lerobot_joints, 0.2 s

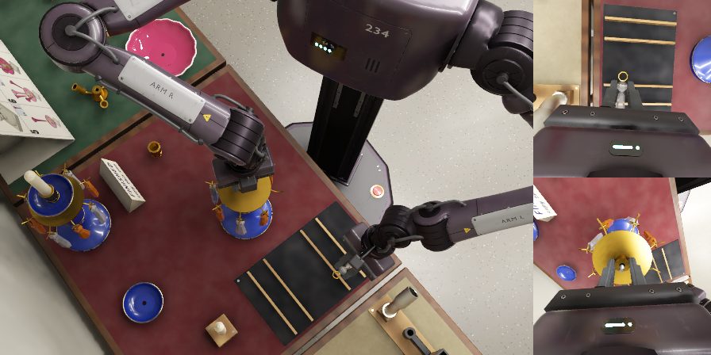R joints 89 33 -112 124 -72 -14 138, 322 -104 231, 1 -1 -100, -67 74 -1, 25. L joints 16 60 -72 112 -14 -37 -113, 358 160 82, 39 -24 -89, -47 -88 4, 17. Torso joints 917. Base. Camera 656 92 1387, -30 -13 -95, -44 90 2
{"right_j1.pos": 88.9, "right_j2.pos": 33.1, "right_j3.pos": -111.7, "right_j4.pos": 124.5, "right_j5.pos": -72.1, "right_j6.pos": -13.8, "right_j7.pos": 137.7, "right_grip.pos": 23, "left_j1.pos": 16.5, "left_j2.pos": 59.8, "left_j3.pos": -71.6, "left_j4.pos": 111.8, "left_j5.pos": -13.6, "left_j6.pos": -37.2, "left_j7.pos": -113.4, "left_grip.pos": 16, "t1.pos": 917.4, "forward.pos": 0.0, "left.pos": 0.0, "turn_left.pos": 0.0}

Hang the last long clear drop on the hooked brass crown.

{"right_j1.pos": 88.9, "right_j2.pos": 33.0, "right_j3.pos": -111.7, "right_j4.pos": 124.6, "right_j5.pos": -72.1, "right_j6.pos": -13.8, "right_j7.pos": 137.7, "right_grip.pos": 0, "left_j1.pos": 12.6, "left_j2.pos": 62.7, "left_j3.pos": -74.7, "left_j4.pos": 115.0, "left_j5.pos": 1.8, "left_j6.pos": -30.4, "left_j7.pos": -123.3, "left_grip.pos": 0, "t1.pos": 917.3, "forward.pos": 0.0, "left.pos": 0.0, "turn_left.pos": 0.0}
